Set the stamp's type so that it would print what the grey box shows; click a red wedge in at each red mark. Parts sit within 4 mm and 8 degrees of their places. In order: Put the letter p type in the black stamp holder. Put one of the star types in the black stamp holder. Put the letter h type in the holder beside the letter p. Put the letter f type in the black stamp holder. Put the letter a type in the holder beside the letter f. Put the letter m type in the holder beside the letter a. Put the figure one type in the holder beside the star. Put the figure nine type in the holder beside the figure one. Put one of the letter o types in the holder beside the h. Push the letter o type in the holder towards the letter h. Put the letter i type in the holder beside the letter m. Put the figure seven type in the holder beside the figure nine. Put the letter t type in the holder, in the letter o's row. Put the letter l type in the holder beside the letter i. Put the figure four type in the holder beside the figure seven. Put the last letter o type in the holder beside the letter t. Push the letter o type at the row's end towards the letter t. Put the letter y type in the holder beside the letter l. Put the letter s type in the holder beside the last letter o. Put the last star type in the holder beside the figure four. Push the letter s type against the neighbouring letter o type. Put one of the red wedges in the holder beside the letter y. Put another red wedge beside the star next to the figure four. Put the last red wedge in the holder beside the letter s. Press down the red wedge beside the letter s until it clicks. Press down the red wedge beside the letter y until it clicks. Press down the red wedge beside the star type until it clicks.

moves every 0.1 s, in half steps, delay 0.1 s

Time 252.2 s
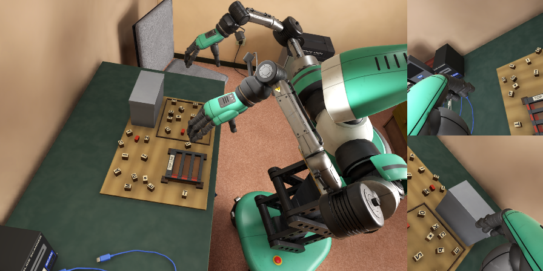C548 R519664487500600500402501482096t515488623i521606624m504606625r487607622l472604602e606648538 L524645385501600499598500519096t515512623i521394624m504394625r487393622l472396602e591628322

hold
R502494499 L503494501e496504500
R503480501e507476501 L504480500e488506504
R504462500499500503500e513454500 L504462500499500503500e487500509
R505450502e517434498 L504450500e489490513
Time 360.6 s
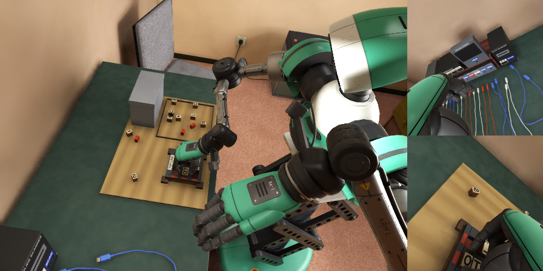C548 R509712397500600501401500511016t515525624i515566626m507544564r490542557l478541552e543666480 L528615306501600500598499519096t515512623i521394624m504394625r487393622l472396602e604622274

R479500482t500501500m500500504r500500504l500499503
R484518486m500500502r500500504l500500503
R492524493m500500502l500500502
R498520501r500500502
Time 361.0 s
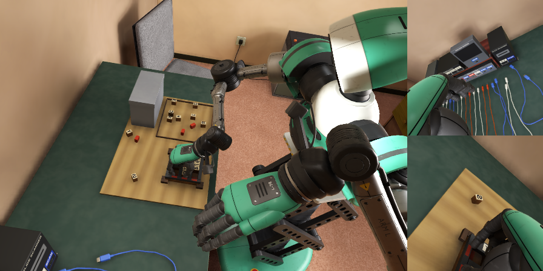C548 R505713394500600501401500511015t515526624i515568626m507543570r490541563l478540557e541666476 L528615306501600500598499519096t515512623i521394624m504394625r487393622l472396602e604622274

R502510508m500500502r500500502
R502504517m500500502l501500501e502492517
R503500528m500500502
R504500534m500500502r500499501
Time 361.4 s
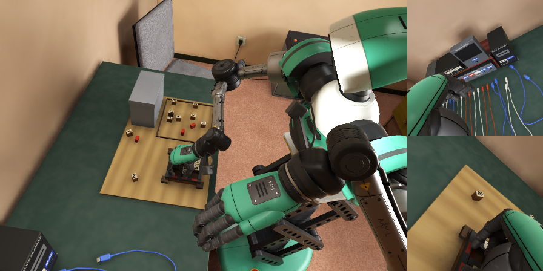C548 R505715396500600501401500511015t515526624i515568626m506543572r490541565l478540558e542667478 L528615306501600500598499519096t515512623i521394624m504394625r487393622l472396602e604622274

R504500529l500499501
R502500521
R501500511
R500500504l501500500
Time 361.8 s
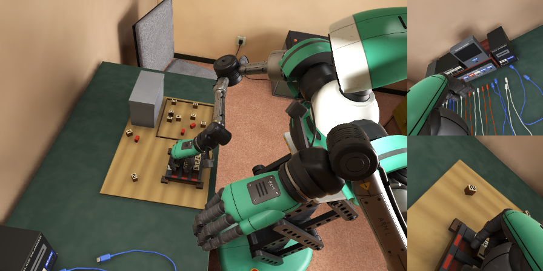C548 R506715402500600501401500511014t515526624i515568626m507543574r490540566l478539559e544665483 L528615307501600500598499519096t515512623i521394624m504394625r487393622l472396602e604622274

hold
hold
R501496497t500498500i500502500
R499494494t500495500i500505500
R497486495
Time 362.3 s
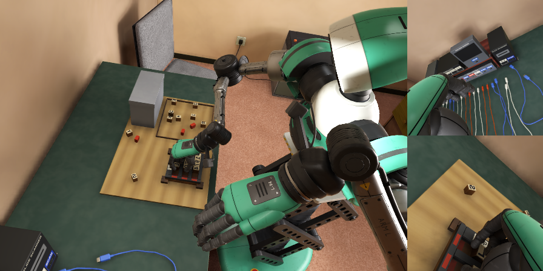C548 R506715402500600501401500511016t515525624i515569626m507543574r490540566l479539559e544665483 L528615306501600500598499519096t515512623i521394624m504394625r487393622l472396602e604622274

R495478503500498500500
R480466517503490501500t500499500
R459462535506482499500
R430472557509470500500
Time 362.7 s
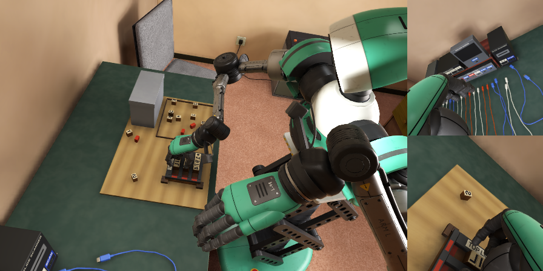C548 R503710403500600502400500507022t515521624i515573626m507543574r490540566l479539559e543663484 L528615306501600500598499519096t515512623i521394624m504394625r487393622l472396602e604622274

R408486575513460500500e515452560
R397496588514456502500e521456557
R393498589515454503500e520462546
R392502592514452506500e517470536
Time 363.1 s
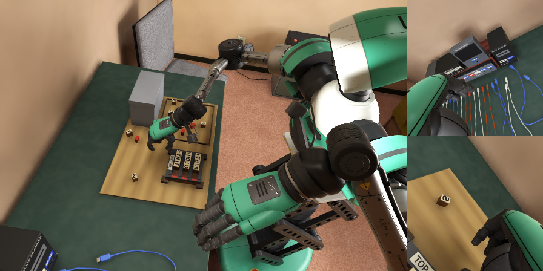C548 R484707419499599512402501479022t515521624i515573626m507543574r490540566l479539559e546655495 L528615306501600500598499519096t515512623i521394624m504394625r487393622l472396602e604622274

R394508591513454507500e509476522
R399522587513456507500
R408534579511460508500
R432536560508470507500
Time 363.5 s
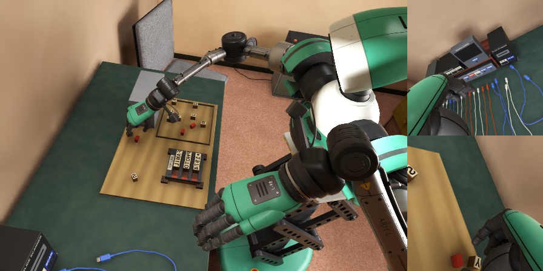C548 R462710438490598519414501449022t515521624i515573626m507543574r490540566l479539559e548650500 L528615306501600500598499519096t515512623i521394624m504394625r487393622l472396602e604622274

R455526539505480506500
R480514517
hold
hold
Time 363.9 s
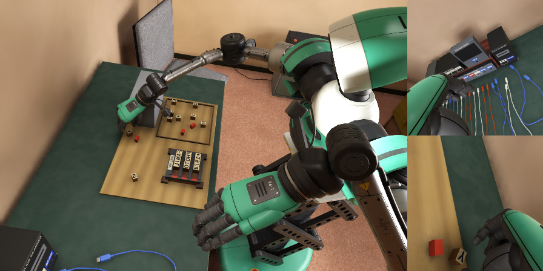C548 R454715445485597521421501439022t515521624i515573626m507543574r490540566l479539559e547651498 L527615306501600500598499519096t515512623i521394624m504394625r487393622l472396602e604622274

R500500500
R500502500t500503500i500495500
R500512500t500506500i500493500
R500520500i500493500
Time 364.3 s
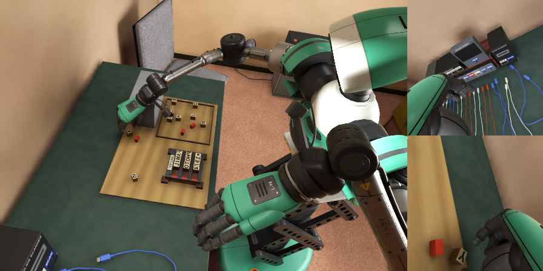C548 R454715445484597521421501439020t515522624i515571626m507543574r490540566l479539559e547651498 L528615306501600500598499519096t515512623i521394624m504394625r487393622l472396602e604622274

R500522500t500505500i500493500
R502518499t500504500i501493500
Rt500504500i501493500
R501504502t500505500i501493500
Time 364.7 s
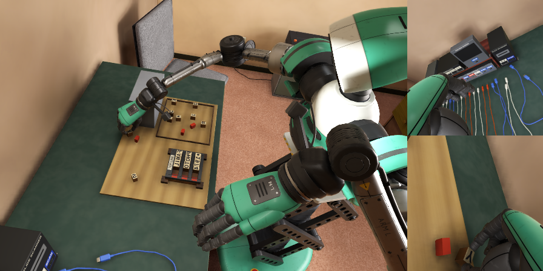C548 R454719445485597521421501439009t515528625i516562626m507543574r490540566l479539559e547652497 L528615306501600500598499519096t515512623i521394624m504394625r487393622l472396602e604622274

Rt500502499i500495498
R499498498500496500500t501507498i501492497m500500499r500500498l500500499
R498488479500486500500t501512496i502488495m500500497r500500497l500500497
R496474453500472500500t501513496l501500497
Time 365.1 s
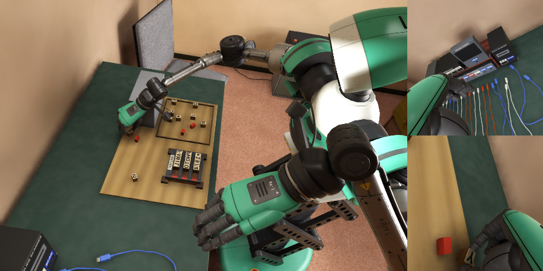C548 R454719445484597521422501438009t515528625i516560626m506543574r490540566l479539559e547652497 L528615306501600500598499519096t515512623i521394624m504394625r487393622l472396602e604622274

R495456417500446500500t501513497m500500497r500500497
R499446390500424500500m500500497r500500497l501501498
R509452378500408500500t501512497m500500497l501500498
R520470383500400500500m500500497r500500497l500500498
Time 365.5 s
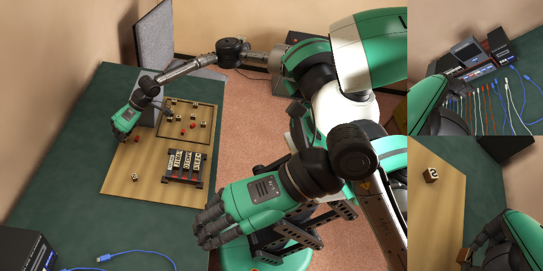C548 R453710426478597513455501411007t515529624i516560625m507543569r490540562l479540555e542651491 L528615306501600500598499519096t515512623i521394624m504394625r487393622l472396602e604622274

R538486399500396500500m500500497l500500498
R552496414498394501500m500500497r500501497l500500498e470504421
R569500433498394501500e477500431
R582498450498396501500m500500497r500501498l500501498e483498441
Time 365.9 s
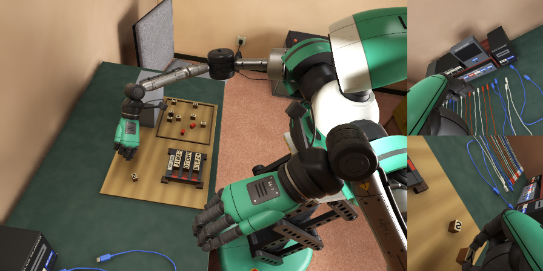C548 R462708405476597494527501404007t515529624i516560625m507543566r490540559l479540553e535653475 L527615306501600500598499519096t515512623i521394624m504394625r487393622l472396602e604622274

R599500469500396500500
R612502485502396499500
R624512503502400499500m500501499r500501499l500501499
R623520515502410499500e508512520
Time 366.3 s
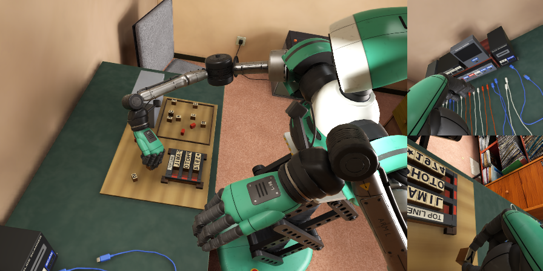C548 R483708398486597478585500447007t515529624i516560625m507544563r490541557l478541551e533653466 L528615306501600500598499519096t515512623i521394624m504394625r487393622l472396602e604622274

R599522521502432499500e508508523
R566518518502456499500t502512497r500501499
R533512512502478499500
hold
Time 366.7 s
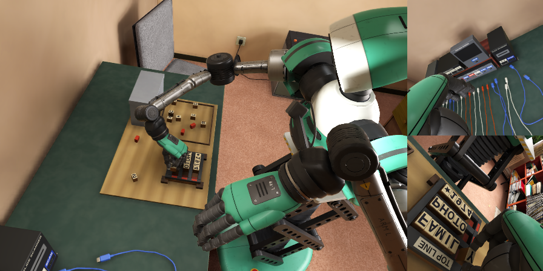C548 R500711401496597474599500486008t515529624i516560625m507544563r490542556l478541551e534655470 L528615306501600500598499519096t515512623i521394624m504394625r487393622l472396602e604622274

hold
hold
hold
R503504501
R503508501
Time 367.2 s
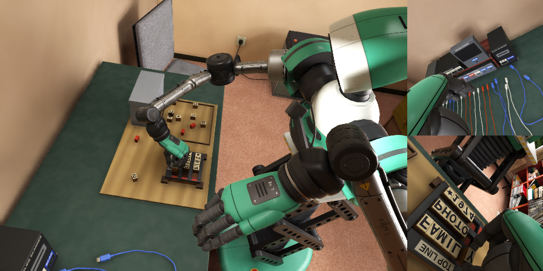C548 R502712401497597475599500489008t516529624i516560625m507544563r490542556l478541551e534656471 L528615306501600500598499519096t515512623i521394624m504394625r487393622l472396602e604622274

R502512504
R501512502
R501510502
R501508502
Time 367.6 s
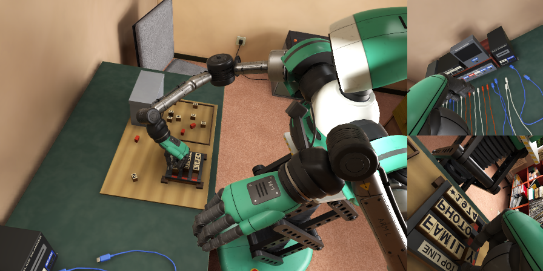C548 R502714402497597475599500489008t516529624i516560625m507544563r490542556l478541551e535657471 L528615306501600500598499519096t515512623i521394624m504394625r487393622l472396602e604622274

R501506502
hold
hold
hold
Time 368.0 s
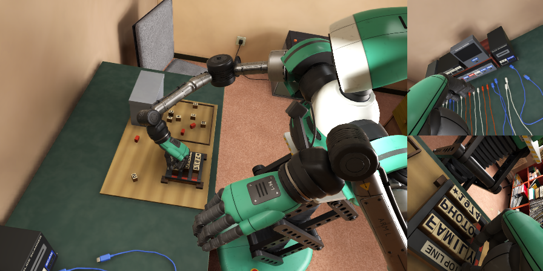C548 R502715402497597475599500489008t516529624i516560625m507544563r490542556l478541551e535657471 L528615306501600500598499519096t515512623i521394624m504394625r487393622l472396602e604622274

R500500500t501508498i501493498
R500502500t500502500i500498500
Rt500499500i500501500
R500500500t500498500i500501500
R499498498t500498500i500502500
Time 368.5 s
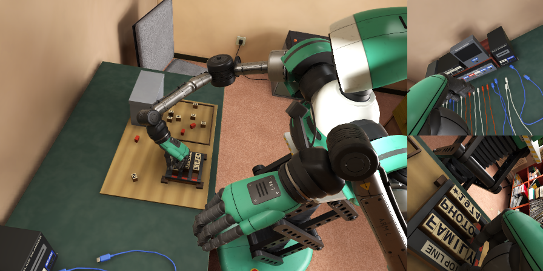C548 R502715402497597475599500489010t516527625i516561626m507544563r490542556l478541551e535657471 L528615306501600500598499519096t515512623i521394624m504394625r487393622l472396602e604622274

R498494496t500498500i500503500
R498488496t500494500i500510500m500500502r500499502l500499501
R496480497t500493500i500510500m500497504r500497503l501498505
R482478496500510500500t499496500i499508500m500499509r500498506l500499504
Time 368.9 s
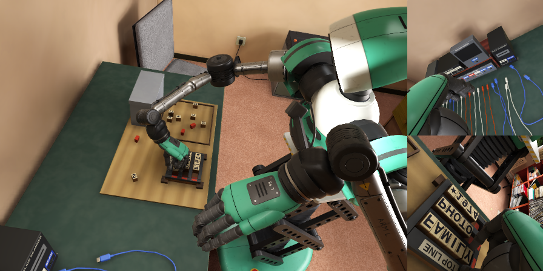C548 R502714401497597475599500489017t516524625i516567626m507544564r490542557l478541551e535657470 L527615306501600500598499519096t515512623i521394624m504394625r487393622l472396602e604622274

R461478491500524500500m500499507l500499503
R426482484500548500500m499501506r500500503l500499504
R399488478500566500500m499501503r500500502l501499504
R382506476500576500500r500500502l501500504e488486450
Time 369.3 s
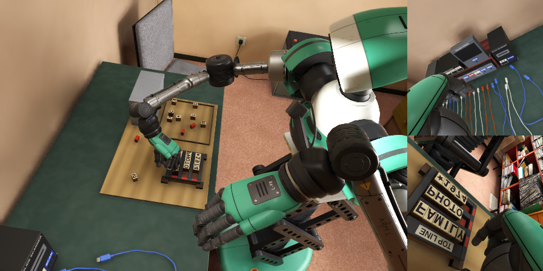C548 R491710399492597477594500466022t515521625i515573626m506543572r490540562l478539557e534655468 L528615306501600500598499519096t515512623i521394624m504394625r487393622l472396602e604622274

R383522475501576502500m500500502r500500502l501500502
R409526482501560502500m500500501r500500502
R442520488499538503500r500500502
R470512495500518504500
